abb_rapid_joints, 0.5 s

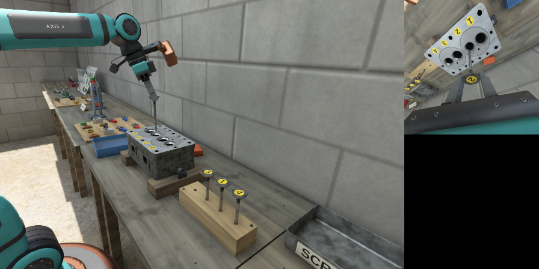R joints -5 -22 108 -12 76 32, 496 -9 1085, 33 -17 -93, 44 90 -1, 37. Camera 114 -705 1233, 62 70 -35, 76 -65 3
MoveAbsJ [-4.6,-22.0,107.8,-11.8,75.9,31.8], vmax, fine, tool0;
g_MoveTo 36.6;

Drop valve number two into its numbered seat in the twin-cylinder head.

MoveAbsJ [-5.0,-22.2,109.5,-11.6,74.4,32.3], vmax, fine, tool0;
g_MoveTo 0.0;
